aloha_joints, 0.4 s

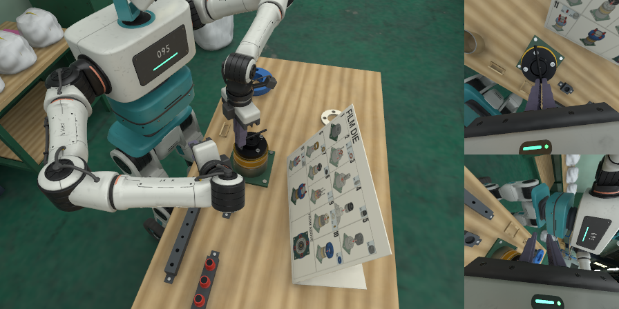R joints 93 38 -94 74 -30 111 -14, 369 -150 232, -75 43 -50, -44 25 86, 26. L joints 112 11 -104 95 -69 80 -37, 412 -5 159, 0 0 -100, 90 -44 0, 5. Torso joints 387. Base. Camera 734 -472 824, -37 49 -79, 82 58 -3
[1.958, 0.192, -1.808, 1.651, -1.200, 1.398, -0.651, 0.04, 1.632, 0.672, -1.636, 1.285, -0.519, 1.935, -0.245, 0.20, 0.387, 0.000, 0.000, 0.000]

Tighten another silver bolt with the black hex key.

[1.887, 0.214, -1.724, 1.663, -1.269, 1.461, -1.584, 0.00, 1.633, 0.672, -1.636, 1.286, -0.518, 1.937, -0.244, 0.20, 0.386, 0.000, 0.000, 0.000]
